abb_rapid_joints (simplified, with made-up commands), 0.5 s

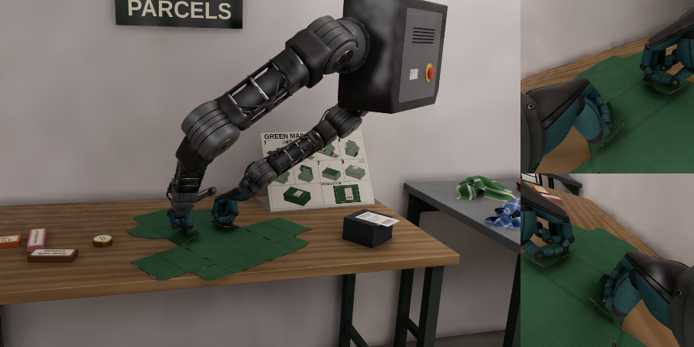R joints 41 8 -92 70 0 -51 100, 484 97 14, 4 23 -97, 100 1 5, 0, tips 17 41 104, 20 50 106, 7 44 65, -10 42 58. L joints 37 50 -80 81 55 -13 25, 506 228 14, -4 -24 -97, -94 35 -5, 0, tips 17 -41 104, 20 -50 106, 7 -44 66, -10 -42 58. Torso joints 499. Base. Camera -553 1281 597, 58 -78 -25, -80 -60 3
T_ROB_R: MoveAbsJ [41.5,7.5,-92.5,69.6,0.3,-50.8,100.0], v10, fine, tool0;
T_ROB_R: g_MoveTo 0.0;
T_ROB_R: Set_thumb [16.8,40.6,104.0];
T_ROB_R: Set_index [19.5,50.1,106.1];
T_ROB_R: Set_middle [6.7,44.3,65.3];
T_ROB_R: Set_ring [-10.0,41.9,57.9];
T_ROB_L: MoveAbsJ [37.1,49.6,-80.0,80.5,55.3,-13.3,24.6], v10, fine, tool0;
T_ROB_L: g_MoveTo 0.0;
T_ROB_L: Set_thumb [17.2,-40.5,103.7];
T_ROB_L: Set_index [19.5,-50.3,106.0];
T_ROB_L: Set_middle [6.7,-43.9,65.5];
T_ROB_L: Set_ring [-10.0,-42.4,57.6];
Set_torso [498.9];
Set_base [0.0,0.0,0.0];

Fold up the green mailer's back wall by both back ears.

T_ROB_R: MoveAbsJ [45.3,18.4,-91.3,88.7,4.8,-58.9,97.2], v200, fine, tool0;
T_ROB_R: Set_thumb [17.1,37.5,105.0];
T_ROB_R: Set_index [20.2,52.1,107.1];
T_ROB_R: Set_middle [6.8,44.3,65.7];
T_ROB_R: Set_ring [-10.0,41.8,57.8];
T_ROB_L: MoveAbsJ [43.8,59.3,-82.6,89.5,66.1,-16.2,18.6], v150, fine, tool0;
T_ROB_L: Set_thumb [17.4,-37.5,104.8];
T_ROB_L: Set_index [20.1,-52.3,107.0];
T_ROB_L: Set_middle [6.7,-43.9,65.7];
T_ROB_L: Set_ring [-10.0,-42.8,57.0];
